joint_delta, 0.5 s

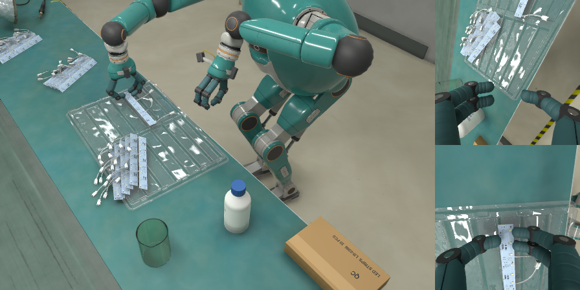R joints 113 28 -57 58 76 -101 -137, 623 -15 13, -3 0 -100, -99 -16 3, 15, tips 0 -18 129, 12 15 131, -12 15 131. L joints -28 120 78 131 -96 82 -81, 468 288 136, 46 15 -87, -74 -47 -48, 39, tips 0 29 129, 12 -28 131, -12 -27 130. Torso joints 293. Camera 828 1095 861, -31 -64 -70, -90 44 0

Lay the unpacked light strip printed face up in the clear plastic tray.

R500500500500500500500512t500493501i500507500m500507500 Lt500500500i500501500m500500500
